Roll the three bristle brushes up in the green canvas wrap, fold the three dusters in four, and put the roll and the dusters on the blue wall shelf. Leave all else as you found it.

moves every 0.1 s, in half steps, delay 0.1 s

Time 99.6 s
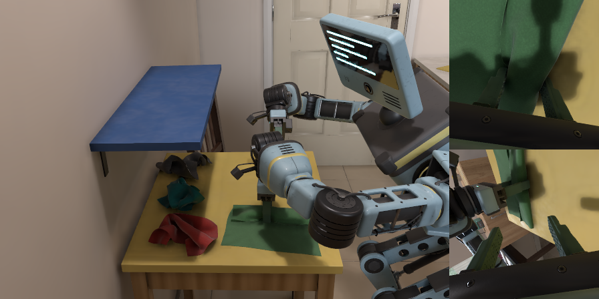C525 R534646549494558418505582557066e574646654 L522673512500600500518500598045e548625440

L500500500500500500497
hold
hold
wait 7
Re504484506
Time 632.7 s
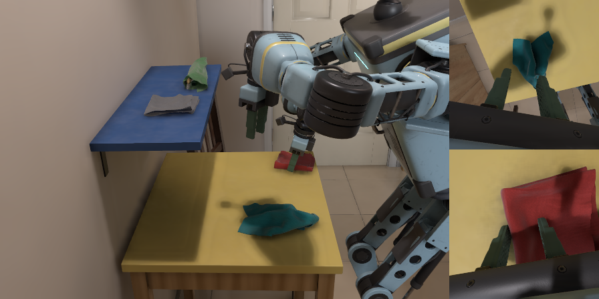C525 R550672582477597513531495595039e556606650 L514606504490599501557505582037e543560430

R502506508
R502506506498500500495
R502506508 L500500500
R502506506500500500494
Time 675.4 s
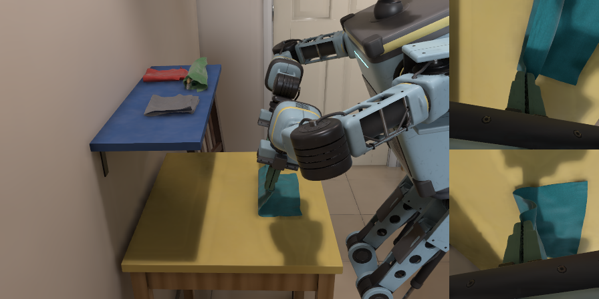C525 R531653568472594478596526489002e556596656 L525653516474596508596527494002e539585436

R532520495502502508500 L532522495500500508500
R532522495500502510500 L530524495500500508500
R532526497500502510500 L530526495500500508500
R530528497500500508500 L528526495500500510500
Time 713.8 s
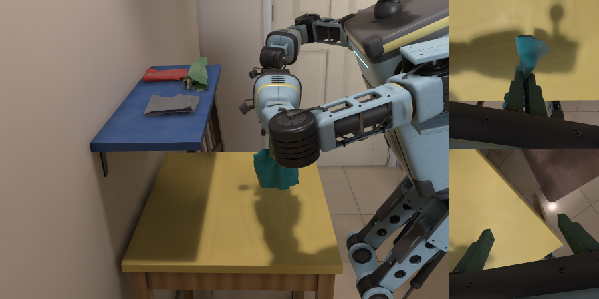C525 R534642615495600501556502583092e578576679 L528636533498600500536501593004e530587455

L489484476500522498500
L489484476500522498500
L489484476500522500500
L491484476500522500500
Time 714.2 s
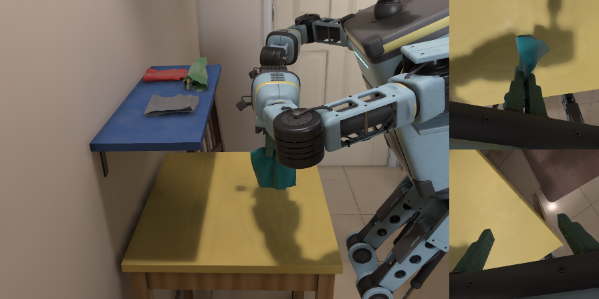C525 R534642615495600501556502583092e578576679 L526633528498600501552500586004e531584450

L491484476500522500500
L489484476500522498500
L489484476500522498500
L489484476500524500500e509484476
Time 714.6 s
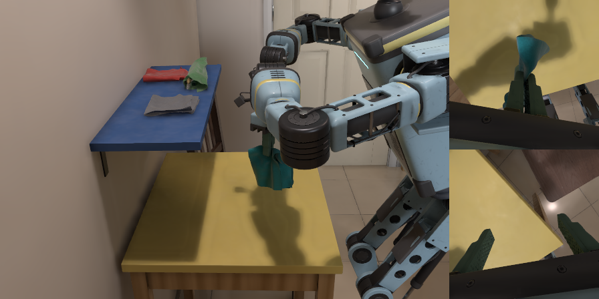C525 R534642615495600501556502583092e578576679 L524630523499600501564500577004e533583446

L491484476500524500500e509482476
L491484474500522500500
L489486474500522500500
L489484476500522500500
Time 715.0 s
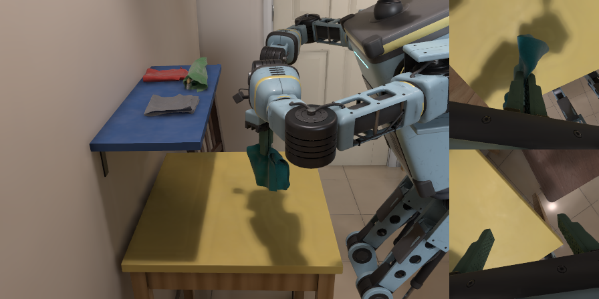C525 R534642615495600501556502583092e578576679 L521626518499600502576500565004e535580441

L489484476500522500500
L489486474500522500500
L491486474500524500500
L491486474500524500500
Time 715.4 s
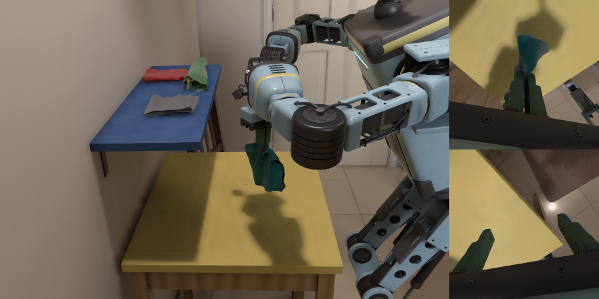C525 R534642615495600501556502583092e578576679 L519623512499600502587499550004e538578436

L491486474500522500500
L491488474500522498500
L491488478500520498500
L493490480500516500500
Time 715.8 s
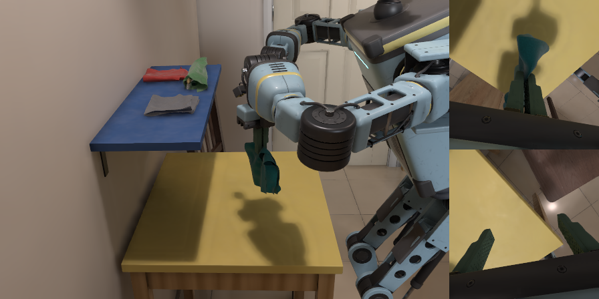C525 R534642615495600501556502583092e578576679 L517620507501600503594498535004e540577432

L495494486500512500500
L498496490500508500500
hold
hold
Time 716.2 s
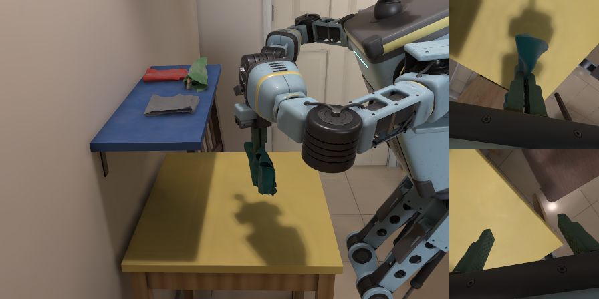C525 R534642615495600501556502583092e578576679 L516619504501600503596498528004e541576431

hold
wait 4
L500500498500502500500
L498494494500504500500
L498488488500506500500
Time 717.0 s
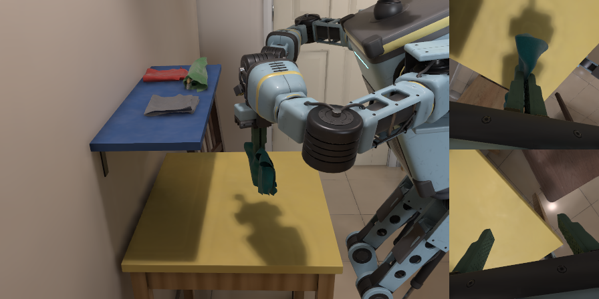C525 R534642615495600501556502583092e578576679 L516619504501600503596498526004e542576430

L495482480500508500500
L493476474502512500500
L491470472502514502500
L491468470500514502500
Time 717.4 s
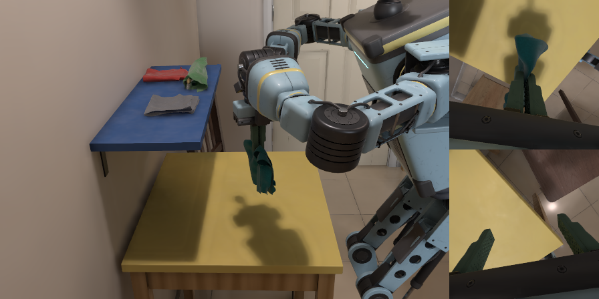C525 R534642615495600501556502583092e578576679 L515614499501600504598499520004e544574427

L491466470500516500500
L489466470500516500500
L487466473500516500500
L487464475500516500500e510480490
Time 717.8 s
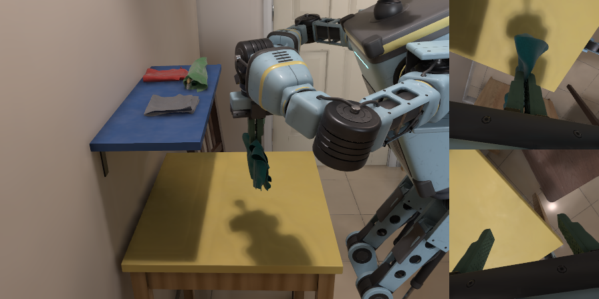C525 R534642615495600501556502583092e578576679 L512607493500600504600499508004e547572424

L487464478500516500500
L487464480500514502500
L487462482500514502500e504478498
L487462482500512500500e506466498
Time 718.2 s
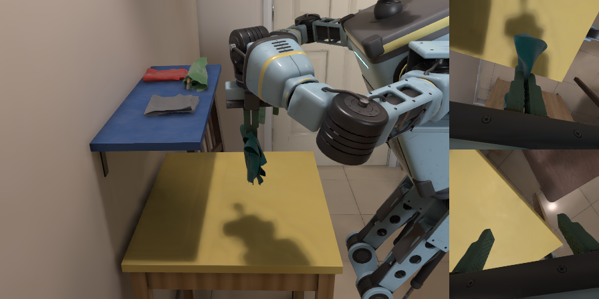C525 R534642615495600501556502583092e578576679 L510600489500600505600500498004e548568423

L485460485500508500500e504468500
L485456485e504470500
L485454487e502466504
L484450489e502458504
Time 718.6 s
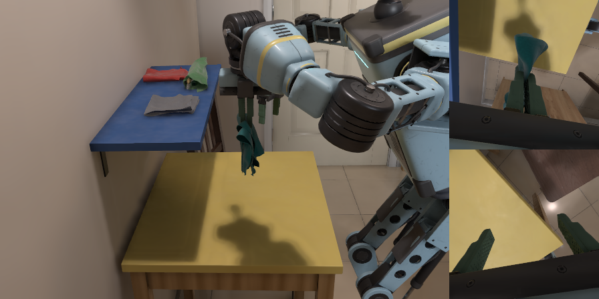C525 R534642615495600501556502583092e578577679 L506590485500600505600500492004e549560423

Re500496500 L482454491e504456508
L480462493e502460510
L478468495e500464512
L476476497
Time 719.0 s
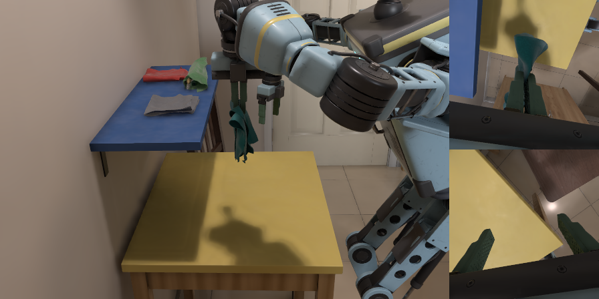C525 R534641615495600501556502583092e578576679 L502581483500600505600500492004e549551425

L470484501
L464486503
L458490504e485486525
L452492504e487476529
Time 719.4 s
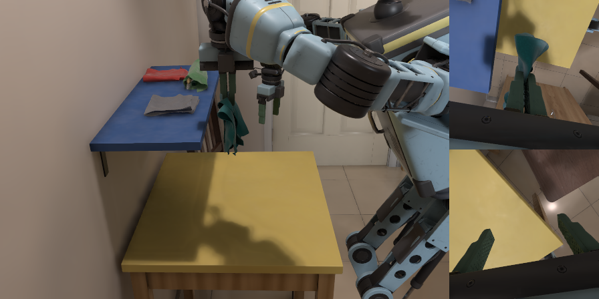C525 R534642615495600501556502583092e578576679 L496578483501600505600500492004e547550429

L450492504e481478535
L450494504e481490533
L452498502e481496531
L454502502500500502500e481496531
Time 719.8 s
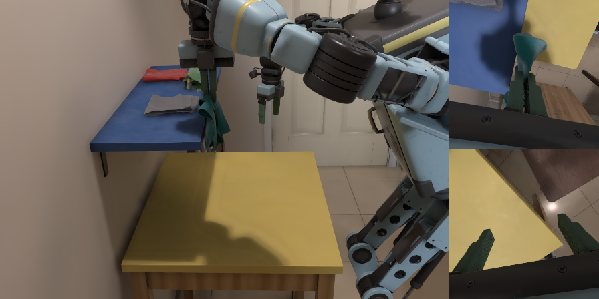C525 R534642615495600501556502583092e578576679 L485576484501600505600500492004e542546437

L454506504
L456510504500500504500
L462510504
L468508501
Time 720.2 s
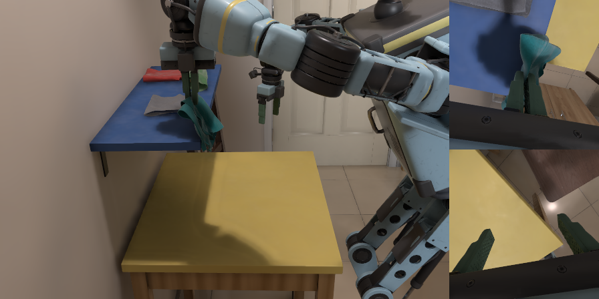C525 R534642615495600501556502583092e578576679 L475578485499600505600501492004e538546444

L476508503500500502500
L484506503
L492504500
hold
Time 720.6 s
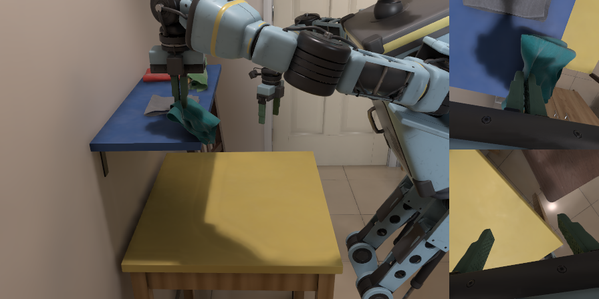C525 R534642615495600501556502583092e578576679 L471579485498600505600502493004e536547447

hold
hold
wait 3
L496500500
L488502502
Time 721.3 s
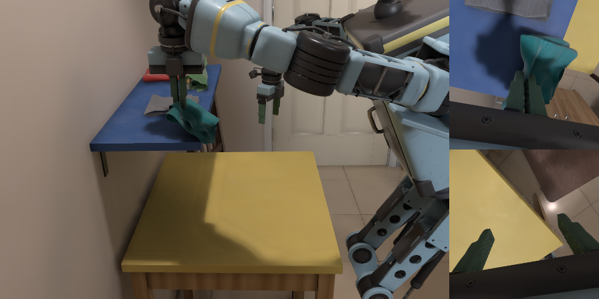C525 R534642615495600501556502583092e578576679 L470579485498600505600502493004e536547447

L480504505
L476506505500500502500
L472506505
L470508503
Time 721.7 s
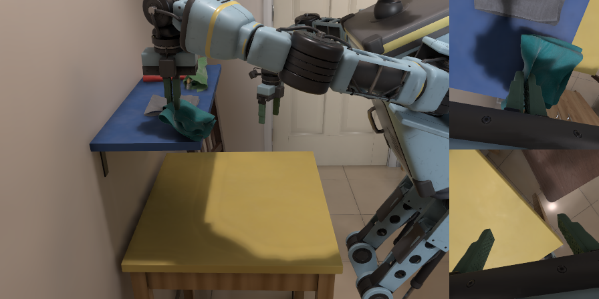C525 R534642615495600501556502583092e578576679 L465580486497600505600503493004e534547452

L468510505500500502500
L466510505
L466510503500502504500
L468512503
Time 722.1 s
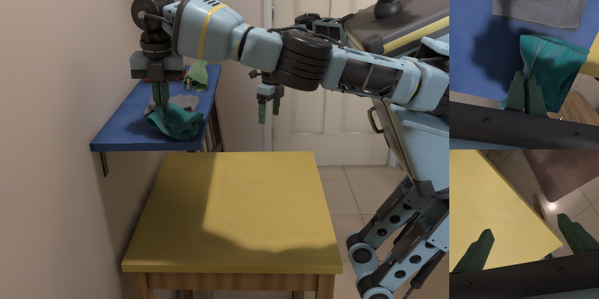C525 R534642615495600501556502583092e578576679 L458582487496600506600504492004e531548460

L472516503
L476518503
L482518501
L488518500
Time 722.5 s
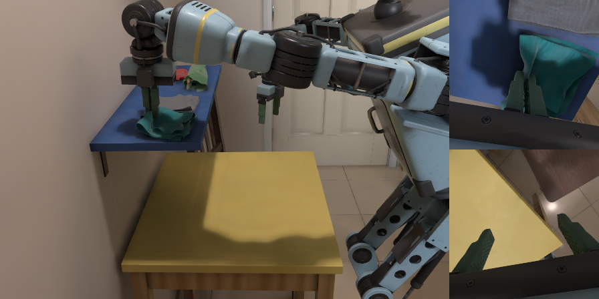C525 R534642615495600501556502583092e578576679 L454586487496600506600505492004e529550466

L492516500
L494512500500500502500
L496506500
hold
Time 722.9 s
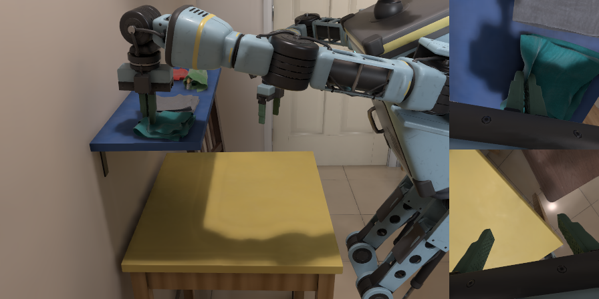C525 R534642615495600501556502583092e578576679 L452589487495600506600506492004e528552468

hold
L496500500500500500510
L492500500500500502517
L490500500
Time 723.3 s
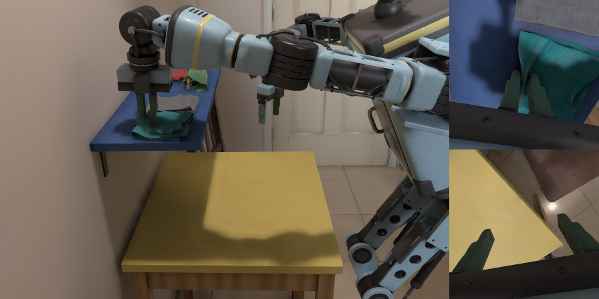C525 R534642615495600501556502583092e578576679 L451589488494600506600506492021e528552470

L490500500500500502510
L490500502500500504500
L488500500500498504511
L488500498
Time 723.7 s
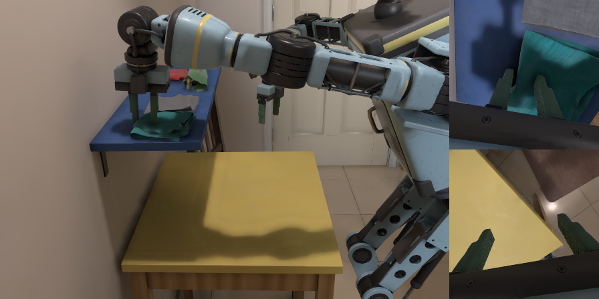C525 R534642615495600501556502583092e578576679 L449589488492600506599508492038e528552473

L490500502500500502510
L492500502
L492500498498500504500
hold
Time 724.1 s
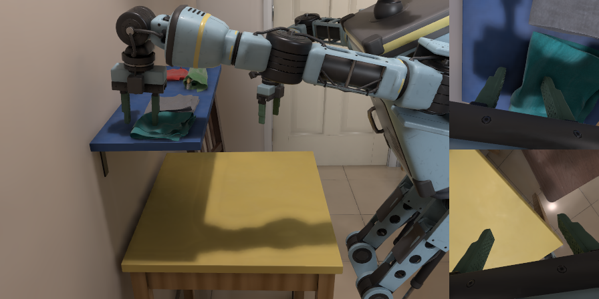C525 R534642615495600501556502583092e578576679 L447589488491599506599510493052e527552480

L498500500
hold
hold
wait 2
L504494500502500500503
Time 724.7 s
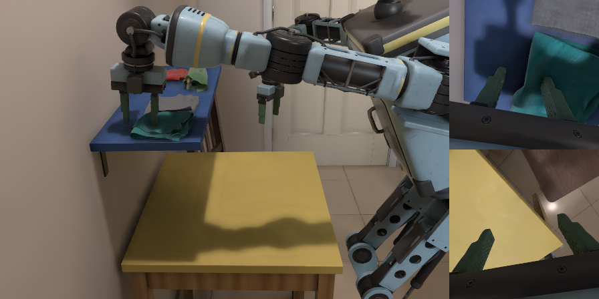C525 R534642615495600501556502583092e578576679 L447589488490599505599511493052e527552480

L506486500502500498506
L510476498500500498500
L516472501500500498504
L522468497500500498500
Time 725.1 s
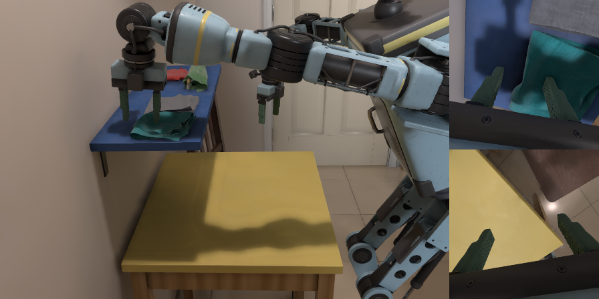C525 R534642615495600501556502583092e578576679 L448586488491599506599510493058e528550480

L528470493500500496504
L530472497
L532472501500500498505e514480449
L536476503
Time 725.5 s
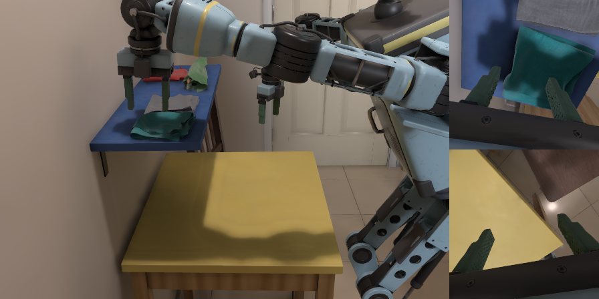C525 R534642615495600501556502583092e578576679 L454579487493600506599508493071e530546465

L538478500500500496503
L536480501
L530486503
L522492501
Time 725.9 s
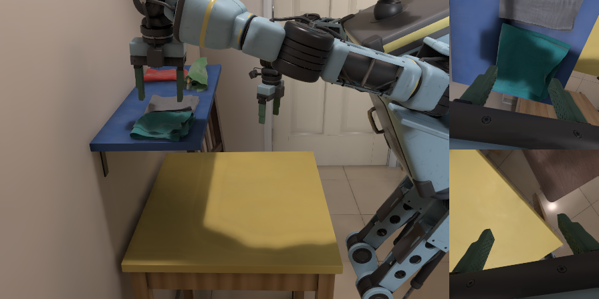C525 R534641615495600501556502583092e578576679 L461574487494600505600506493074e533544459

L516494501502500498500
hold
hold
L500500500
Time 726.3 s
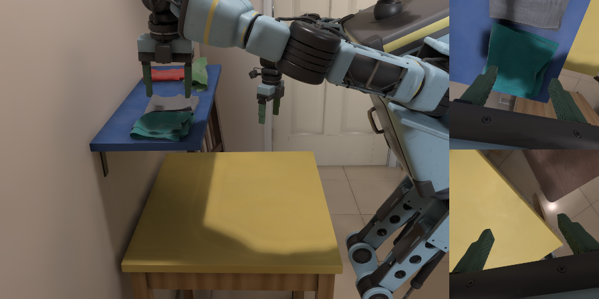C525 R534642615495600501556502583092e578576679 L464573488495600506600505493074e534544455

hold
L502500500500500500503
L514500499
L530500499500498500500
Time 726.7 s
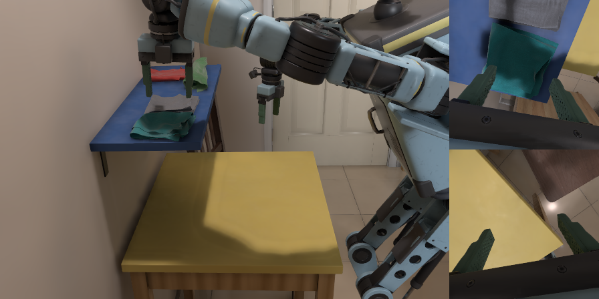C525 R534642615495600501556502583092e578576679 L466573488495600506600505493077e534544453

L548500494500496500500
L560500494500496500504e528498441
L570502493500494498500e534496439
L576504495500494498503
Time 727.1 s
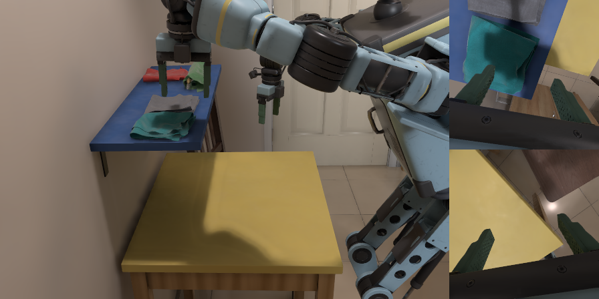C525 R534642615495600501556502583092e578576679 L476573487495600505600506496081e538544444

L576504495500494498500
L574506495502494498500
L570510495502492500500
L568516497500488500504
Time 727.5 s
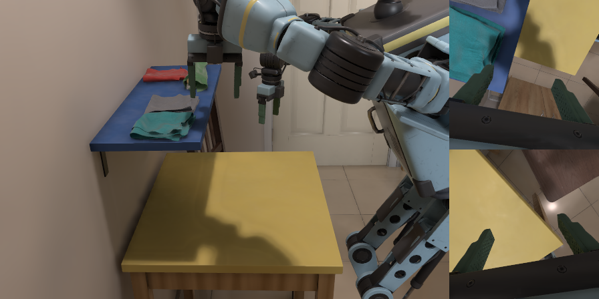C525 R534642615495600501556502583092e578576679 L494575485495600506600505501084e547546430

L566530499500486500500e530512461
L564544501500484500500e529512465
L558556506500484498500
L550560508500484500500
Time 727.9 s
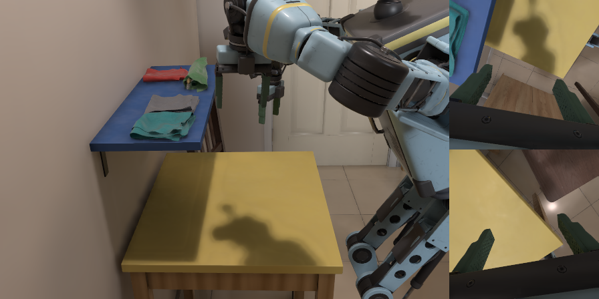C525 R534641615495600501556502583092e578576679 L507583486493600504599506513088e553549422

L542564508500484500500
L534562509502484500500
L529566513502484498500
L525570513502484498500e504518492
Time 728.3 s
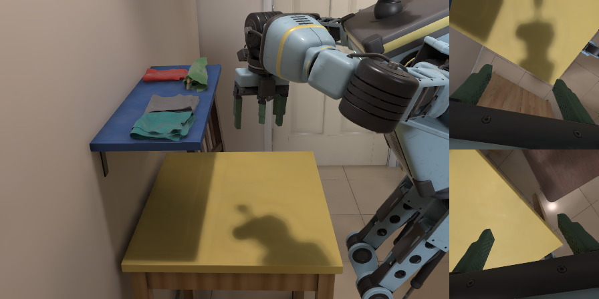C525 R534642615495600501556502583092e578576679 L516597488493600504597506525088e555555418

L519566513502486498500
L513556514500488500500
L506542510500490500500
L502530508
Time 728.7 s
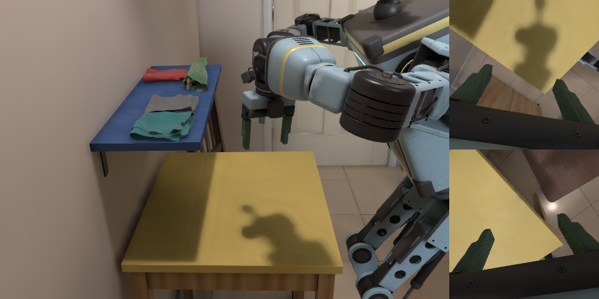C525 R534641615495600501556502583092e578576679 L519609490493600504594505534088e555558418

L500514504502498500500
hold
hold
hold
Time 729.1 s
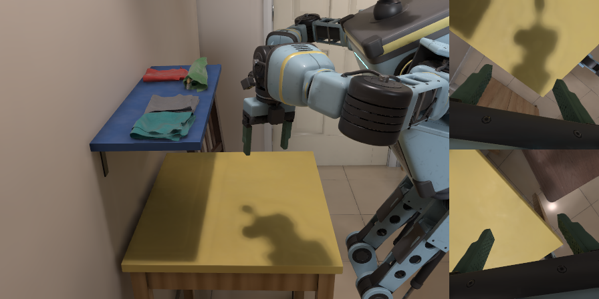C525 R534642615495600501556502583092e578576679 L519611491493600504594505535088e554559418

hold
hold
hold
hold
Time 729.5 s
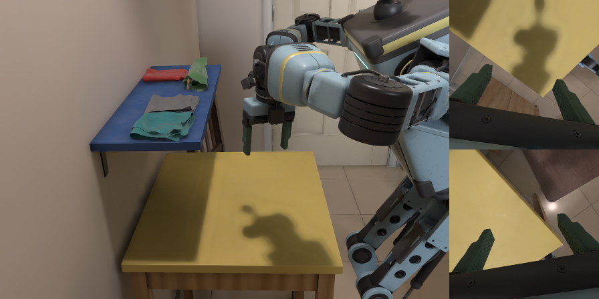C525 R534642615495600501556502583092e578576679 L519611491493600504594505535088e554559418

hold
hold
hold
hold
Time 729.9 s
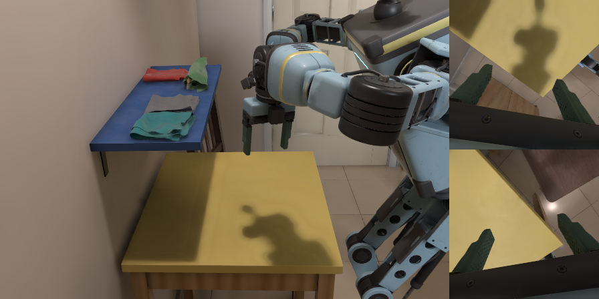C525 R534642615495600501556502583092e578576679 L519611491493600504594505535088e554559418

done
